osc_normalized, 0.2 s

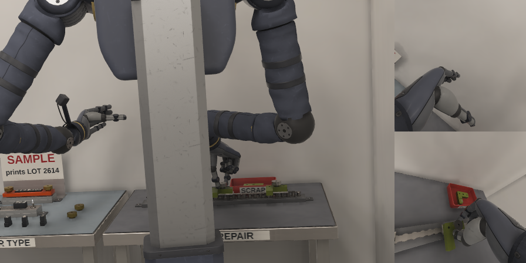R 413 -133 61, 1 1 -100, 70 -72 0, 11, tips 15 28 124, 16 64 125, 6 45 63, -10 43 56, -22 42 51. L 456 159 278, 39 -92 6, -91 -40 -11, 96, tips 15 12 123, 21 -106 124, 4 -106 125, -13 -107 122, -28 -104 102. Camera -1419 21 527, 98 -5 -17, -6 -100 -6

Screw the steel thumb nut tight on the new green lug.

[-0.002, -0.001, -0.001, 0.002, 0.007, -0.110, 1.00, -0.019, -0.095, 0.025, -0.012, 0.087, 0.025, 0.000, 0.000, 0.000, 0.000, 0.000, 0.000, 0.000, 0.000, 0.000, 0.000, 0.000, 0.000, 0.000, 0.000, 0.000, -1.00, 0.000, 0.000, 0.000, 0.000, 0.000, 0.000, 0.000, 0.000, 0.000, 0.000, 0.000, 0.000, 0.000, 0.000, 0.000]
